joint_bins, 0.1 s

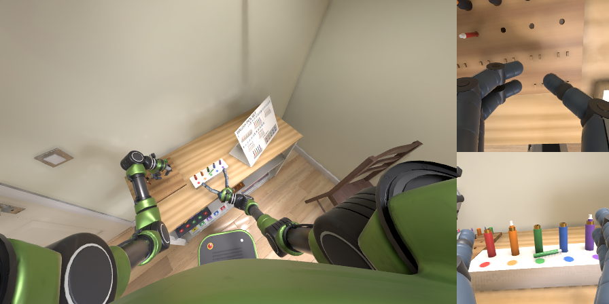R joints -17 -1 45 127 -74 -65, 471 16 99, 85 45 26, 47 -88 0, 126, tips 0 -75 146, 12 74 147, -12 74 147. L joints 19 9 91 36 -97 90, 525 311 118, 5 9 -99, 25 -97 -7, 22, tips 0 20 145, 12 -19 147, -12 -19 146. Torso joints 747. Base. Camera 102 -10 939, 54 -8 -84, -15 -99 0

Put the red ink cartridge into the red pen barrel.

128 128 128 128 128 128 255 128 128 128 128 128 128 128 128 128 137 132 121 126 131 129 44 128 128 128 128 128 128 128 128 128 128 128 128 128
